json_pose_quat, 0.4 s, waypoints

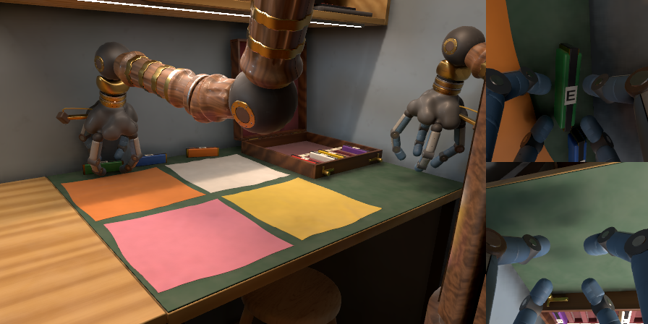R 405 -374 73, 27 -7 -96, 69 71 14, 60, tips 0 -40 179, 40 0 179, 0 40 179, -39 0 179. L 800 313 28, 39 2 -92, 61 74 28, 55, tips 0 37 179, 38 0 179, 0 -38 179, -37 0 179. Base. Camera -223 471 324, 85 -46 -28, -47 -88 3
{"right": {"position": [0.405, -0.374, 0.073], "rotation": [0.142, 0.382, 0.913, 0.020], "gripper": 0.060, "thumb": [0.000, -0.040, 0.179], "index": [0.040, 0.000, 0.179], "middle": [0.000, 0.040, 0.179], "ring": [-0.039, 0.000, 0.179]}, "left": {"position": [0.800, 0.313, 0.028], "rotation": [0.182, 0.352, 0.914, 0.081], "gripper": 0.055, "thumb": [0.000, 0.037, 0.179], "index": [0.038, 0.000, 0.179], "middle": [0.000, -0.038, 0.179], "ring": [-0.037, 0.000, 0.179]}, "base": [0.000, 0.000, 0.000]}

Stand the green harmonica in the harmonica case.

{"right": {"thumb": [0.000, -0.039, 0.179], "middle": [0.000, 0.039, 0.179]}, "left": {"position": [0.800, 0.314, 0.028], "rotation": [0.182, 0.353, 0.914, 0.080], "gripper": 0.048, "thumb": [0.000, 0.034, 0.177], "index": [0.033, 0.000, 0.177], "middle": [0.000, -0.033, 0.177], "ring": [-0.033, 0.000, 0.177]}}
